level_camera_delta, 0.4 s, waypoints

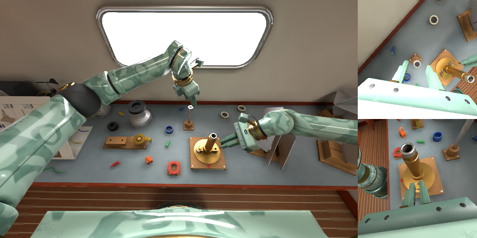R 191 464 229, -65 76 1, 1 0 100, 12. L 52 366 392, 27 95 16, 49 0 -87, 46. Base. Head 0 52. Camera 571, 0 79 62, 100 0 0

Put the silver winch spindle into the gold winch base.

R483512502501500499488 L506538502 B500500500 E501500
